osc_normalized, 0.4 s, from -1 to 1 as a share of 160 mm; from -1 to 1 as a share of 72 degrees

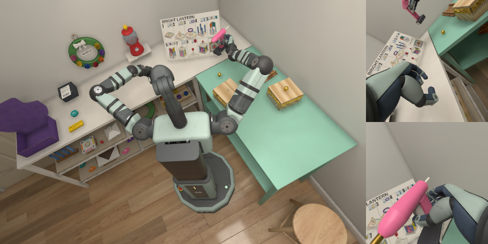R 668 -232 250, 65 70 -30, 74 -68 0, 45, tips 13 8 104, 17 66 106, 3 66 105, -11 66 102. L 509 173 134, 3 -4 -100, -70 71 -5, 14, tips 14 -21 90, 14 -58 92, 5 -37 62, -8 -33 55. Base. Camera -397 -190 1173, 47 18 -86, 1 -98 -20

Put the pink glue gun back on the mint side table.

[0.002, -0.259, -0.247, -0.002, 0.000, 0.009, 0.25, 0.000, 0.000, 0.000, 0.000, 0.000, 0.000, 0.000, 0.000, 0.000, 0.000, 0.000, 0.000, 0.005, 0.008, -0.004, 0.000, 0.000, 0.000, 0.66, 0.000, 0.000, 0.000, 0.000, 0.000, 0.000, 0.000, 0.000, 0.000, 0.000, 0.000, 0.000, 0.000, 0.000, 0.000]
